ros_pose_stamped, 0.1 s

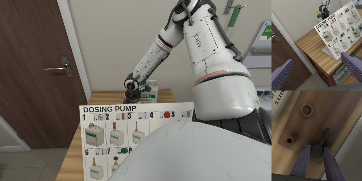R 359 -438 36, 0 0 -100, -82 58 0, 33. L 426 120 347, 12 -87 -48, -98 -3 -21, 128. Head -58 35. Camera 117 -75 559, 43 -69 -58, -85 -53 0
right_pose: {position: {x: 0.3590, y: -0.4377, z: 0.0360}, orientation: {x: -0.461, y: 0.888, z: 0.001, w: 0.000}}
right_gripper: {position: 0.0334}
left_pose: {position: {x: 0.4257, y: 0.1202, z: 0.3474}, orientation: {x: 0.578, y: -0.636, z: 0.423, w: 0.287}}
left_gripper: {position: 0.1280}
head: {pan: -1.012, tilt: 0.615}

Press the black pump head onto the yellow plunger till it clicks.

right_pose: {position: {x: 0.3589, y: -0.4377, z: 0.0360}, orientation: {x: -0.461, y: 0.888, z: 0.001, w: 0.000}}
right_gripper: {position: 0.0237}
left_pose: {position: {x: 0.4257, y: 0.1201, z: 0.3474}, orientation: {x: 0.578, y: -0.635, z: 0.424, w: 0.287}}
